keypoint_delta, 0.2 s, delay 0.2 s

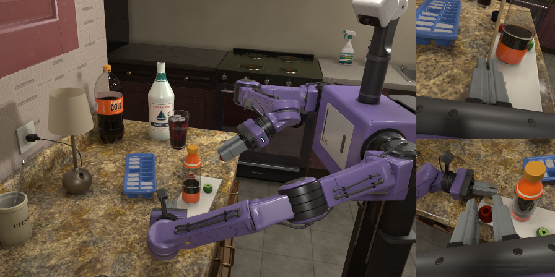R 67 485 961, -81 53 -25, -29 0 96, 22. L -74 648 932, 1 21 98, 100 0 -1, 3. Base. Camera 701, 2 42 91, 100 -5 0

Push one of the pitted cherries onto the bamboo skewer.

R506488506501501502502501493 L500500500495501501504501500 B500500500
